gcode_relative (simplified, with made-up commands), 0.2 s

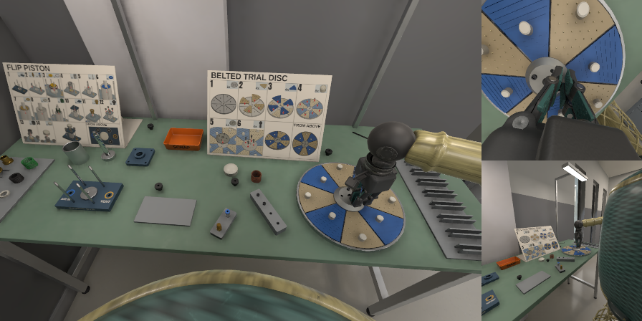R 576 -213 56, 6 -12 -99, -91 -40 0, 8. Base. Head 17 47. Camera 127 22 605, 66 20 -73, 29 -96 0

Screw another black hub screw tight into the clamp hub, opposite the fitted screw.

G91 G1 X0.4 Y0.2 Z1.5 A0.0 B0.0 C1.1 S22.8
